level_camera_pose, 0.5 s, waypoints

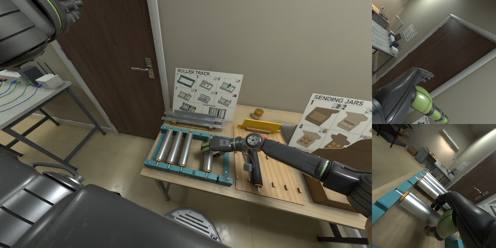R 120 575 307, -28 95 15, -93 -31 19, 48, tips 15 15 125, 24 78 125, 6 78 126, -10 41 59, -22 41 53. L -198 5 376, 47 -3 88, 88 2 -47, 96, tips 15 12 123, 21 -106 124, 4 -106 125, -13 -107 122, -28 -104 102. Base. Head 20 48. Camera 626, 0 75 66, 100 0 0
R530644327472595515407469519048t500500500i500500500m500500500r500500500l500500500 L450501344547497588588502453096t500500500i500500500m500500500r500500500l500500500 B500500500 E500500

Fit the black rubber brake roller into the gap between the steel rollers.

R531638326472595515407469519047t500501500i500499500r500500507l500500504
